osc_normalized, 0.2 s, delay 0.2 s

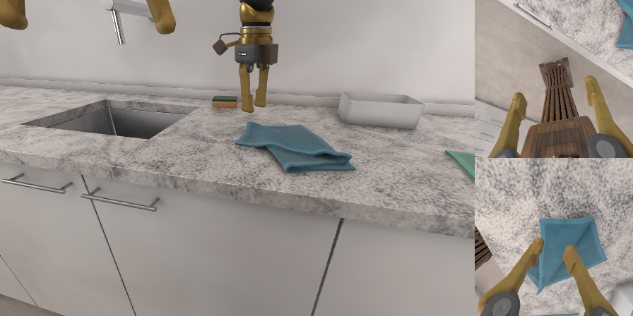R 581 -341 1084, 1 -3 -100, 37 -93 3, 36. L 426 -59 1225, 0 0 -100, 0 -100 0, 100. Camera 170 -47 1205, 76 -46 -47, -52 -86 1

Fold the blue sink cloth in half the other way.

[0.000, 0.000, 0.000, 0.000, 0.000, 0.000, 0.28, 0.000, 0.000, 0.000, 0.000, 0.000, 0.000, -1.00]
